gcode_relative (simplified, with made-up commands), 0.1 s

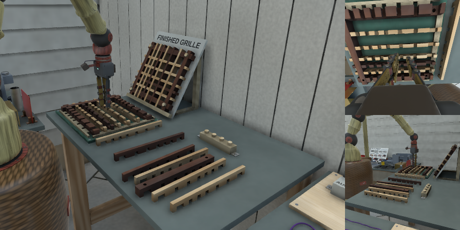R 357 517 944, 0 0 -100, 36 -93 0, 24. Base. Camera 277 -703 1386, 28 88 -39, 96 -29 2

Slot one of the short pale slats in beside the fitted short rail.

G91 G1 X8.5 Y-21.9 Z0.2
